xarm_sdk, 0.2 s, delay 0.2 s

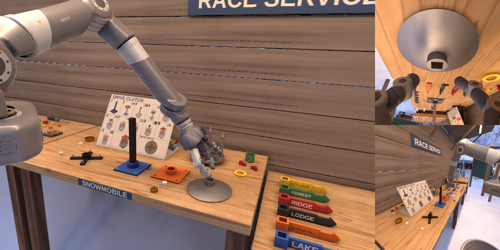R 698 6 88, 35 -42 -84, 76 65 -1, 60, tips 0 -43 176, 30 123 159, 0 40 178, -30 123 159. Base. Camera 138 -654 496, 54 80 -27, 83 -55 5
arm.set_servo_cartesian([697.5, 6.2, 88.2, -179.6, 33.2, 130.7])
arm.set_gripper_position(335)
arm.move_thumb(0.0, -43.3, 175.7)
arm.move_index(30.3, 122.6, 159.0)
arm.move_middle(0.0, 40.1, 177.9)
arm.move_ring(-30.3, 122.6, 159.0)
base.move(0.0, 0.0, 0.0)

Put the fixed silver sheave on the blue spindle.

arm.set_servo_cartesian([698.7, 6.1, 75.8, -179.9, 34.0, 130.1])
arm.move_thumb(0.0, -43.1, 175.8)
arm.move_index(30.3, 125.2, 156.2)
arm.move_middle(0.0, 40.6, 178.0)
arm.move_ring(-30.3, 125.2, 156.2)
